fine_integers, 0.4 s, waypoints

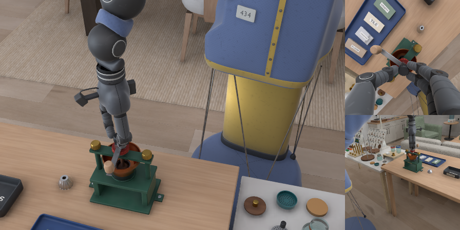R 742 -186 222, 0 0 -100, -69 -72 0, 18, tips 0 -21 177, 15 20 178, -15 20 178. Camera 1332 227 925, -68 -31 -67, -41 91 0
74189,-18637,22227,29104,-11715,-44,1844,0,-2071,17653,1517,2015,17760,-1517,2032,17770

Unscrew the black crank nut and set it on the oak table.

73892,-18465,22306,31382,855,-93,355,0,-945,17256,1517,1215,17500,-1517,1195,17495
